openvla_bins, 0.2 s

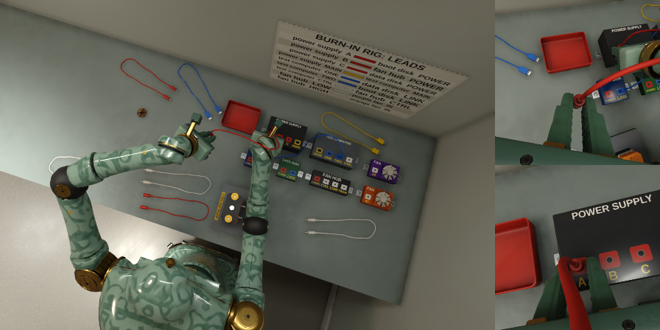R 87 -117 1231, 18 -34 92, 95 31 -7, 21. L -120 -90 1031, 38 -25 89, 73 67 -13, 11. Base. Camera 1272, 1 -19 -98

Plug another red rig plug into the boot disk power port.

128 127 126 128 128 128 50 128 128 128 128 128 128 0 128 128 128
